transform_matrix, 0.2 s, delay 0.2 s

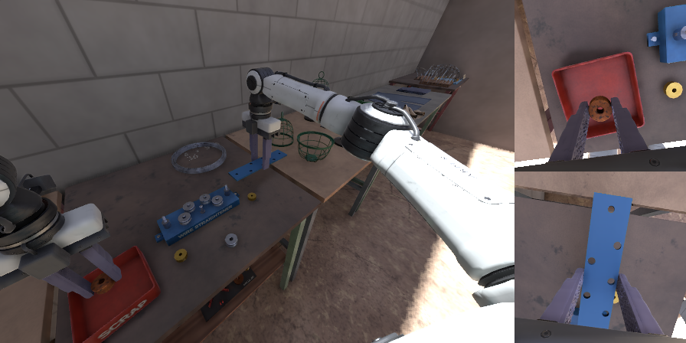R 627 -204 959, 0 0 -100, -94 -35 0, 50. L 382 218 928, 0 0 -100, 35 -94 0, 34. Base. Camera 152 -28 1307, 75 -26 -61, -33 -94 0
right matrix: 0.352 -0.936 -0.003 0.627 -0.936 -0.352 -0.002 -0.204 0.000 0.004 -1.000 0.959; gripper: 0.050
left matrix: 0.935 0.355 -0.002 0.382 0.355 -0.935 -0.002 0.218 -0.003 0.001 -1.000 0.928; gripper: 0.034
base: 0.000 0.000 0.000

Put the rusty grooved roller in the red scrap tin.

right matrix: 0.352 -0.936 -0.002 0.626 -0.936 -0.352 -0.001 -0.204 0.000 0.002 -1.000 0.961; gripper: 0.040
left matrix: 0.936 0.353 0.001 0.382 0.353 -0.936 0.000 0.217 0.001 0.000 -1.000 0.916; gripper: 0.024
